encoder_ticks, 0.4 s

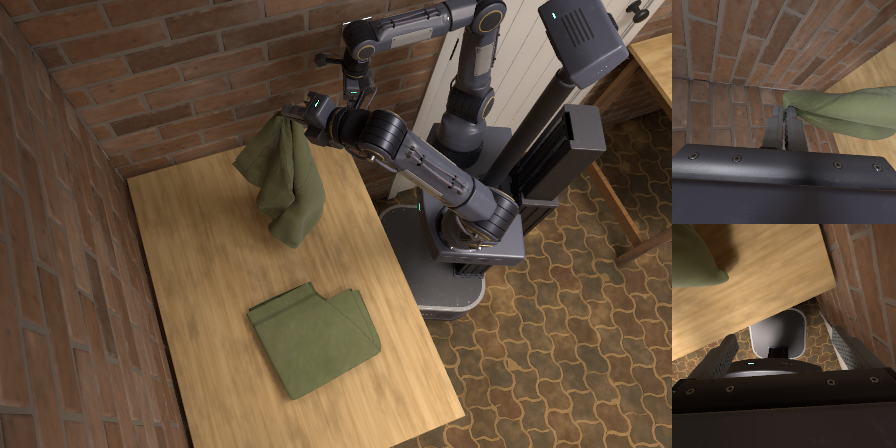R joints -53 22 -33 80 -6 86 19, 434 -91 314, 4 2 -100, 5 -100 -2, 110. L joints 0 15 29 46 -11 67 -97, 566 161 604, 76 -47 -46, -48 7 -87, 3. Torso joints 523. Base. Camera 504 750 1448, -4 -39 -92, -100 -4 6
1439,2295,1672,2960,1974,3032,2268,110,2044,2222,2373,2569,1922,2805,945,3,523,0,0,2048

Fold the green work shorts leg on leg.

1429,2259,1691,2998,1971,2972,2227,107,2123,2198,2398,2578,2028,2818,865,0,523,0,0,2048
